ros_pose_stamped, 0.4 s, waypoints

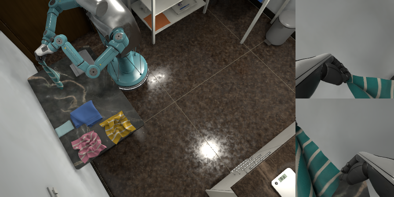R 648 -76 935, 32 78 -54, 94 -19 28, 0, tips 15 42 124, 22 49 125, 3 46 125. L 633 61 1122, 50 -6 -87, -86 12 -50, 0, tips 15 -47 123, 22 -51 126, 4 -43 124. Base. Camera 483 1157 2409, -20 -31 -93, -81 59 -3
right_pose: {position: {x: 0.6484, y: -0.0756, z: 0.9353}, orientation: {x: -0.635, y: -0.605, z: -0.439, w: 0.197}}
right_gripper: {position: 0.0000}
right_thumb: {thumb_x: 0.0149, thumb_y: 0.0416, thumb_z: 0.1240}
right_index: {index_x: 0.0219, index_y: 0.0489, index_z: 0.1253}
right_middle: {middle_x: 0.0035, middle_y: 0.0455, middle_z: 0.1249}
left_pose: {position: {x: 0.6327, y: 0.0612, z: 1.1224}, orientation: {x: -0.634, y: 0.729, z: -0.194, w: 0.172}}
left_gripper: {position: 0.0000}
left_thumb: {thumb_x: 0.0149, thumb_y: -0.0467, thumb_z: 0.1227}
left_index: {index_x: 0.0221, index_y: -0.0507, index_z: 0.1257}
left_middle: {middle_x: 0.0041, middle_y: -0.0430, middle_z: 0.1236}
base: {forward: 0.0000, left: 0.0000, turn_left: 0.000}

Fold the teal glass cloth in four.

right_pose: {position: {x: 0.6315, y: -0.0958, z: 0.9799}, orientation: {x: -0.628, y: -0.677, z: -0.373, w: 0.088}}
right_gripper: {position: 0.0002}
right_thumb: {thumb_x: 0.0203, thumb_y: 0.0768, thumb_z: 0.1041}
right_index: {index_x: 0.0177, index_y: 0.0237, index_z: 0.1114}
right_middle: {middle_x: 0.0058, middle_y: 0.0348, middle_z: 0.1182}
left_pose: {position: {x: 0.6245, y: 0.0893, z: 1.1188}, orientation: {x: -0.577, y: 0.775, z: -0.206, w: 0.155}}
left_thumb: {thumb_x: 0.0205, thumb_y: -0.0777, thumb_z: 0.1038}
left_index: {index_x: 0.0186, index_y: -0.0263, index_z: 0.1119}
left_middle: {middle_x: 0.0056, middle_y: -0.0342, middle_z: 0.1178}
base: {forward: 0.0000, left: 0.0003, turn_left: 0.000}
